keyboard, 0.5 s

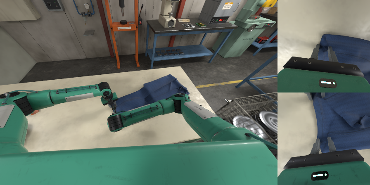R -142 651 243, -13 93 35, 90 -4 43, 27. L -208 654 383, 4 100 2, 90 -4 44, 31. Base. Head -3 52. Camera 1469, 0 78 62, 100 0 0

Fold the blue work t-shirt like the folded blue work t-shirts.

R> d3 w2 x6 L> d3 w2 x6
